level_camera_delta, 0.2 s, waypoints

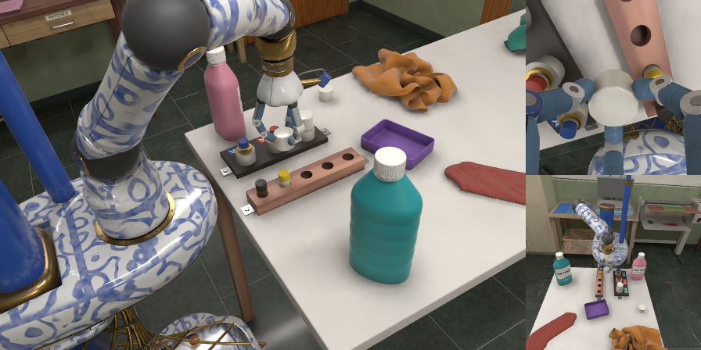R -15 545 758, -1 100 -1, -42 -1 -91, 36, tips 0 -26 146, 23 13 146, -23 13 146. Base. Camera 669, -7 65 75, 99 11 0

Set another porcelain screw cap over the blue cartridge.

R423500546500494501485t500519492i477486488m523487488 B500500500
